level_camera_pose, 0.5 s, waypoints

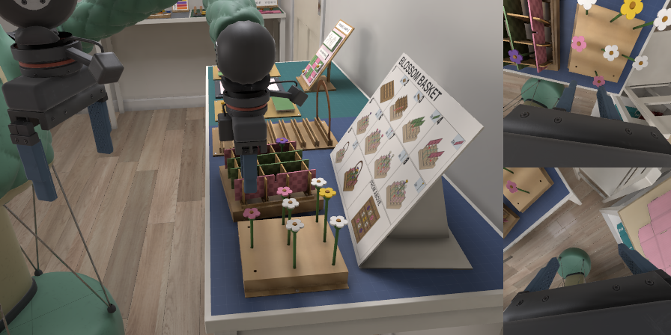R -224 250 469, 0 100 0, -26 0 -97, 110. L -15 361 616, -1 100 1, 11 1 -99, 39. Camera 516, -1 48 87, 100 3 0
R444562367500600500474500403110 L496590404499600501511501401039

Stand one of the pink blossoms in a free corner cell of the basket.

L496597398500600500509500400039
